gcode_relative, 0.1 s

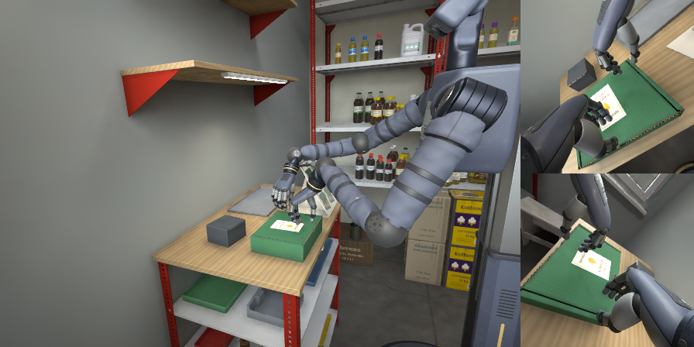R 601 -73 105, 0 -2 -100, 23 97 -2, 30, tips 15 25 124, 21 70 126, 4 70 125, -13 70 122, -27 72 109. L 495 42 103, -13 0 -99, -99 3 13, 30, tips 15 -24 124, 21 -69 126, 4 -70 125, -13 -70 122, -28 -72 109. Base. Camera 247 995 536, 39 -89 -25, -92 -39 -5

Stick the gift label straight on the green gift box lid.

T1 G91 G1 X-4.9 Y-15.2 Z16.2 A0.0 B0.0 C0.0 S30.1
T2 G91 G1 X4.3 Y9.7 Z15.9 A0.1 B-0.8 C-3.5 S30.1
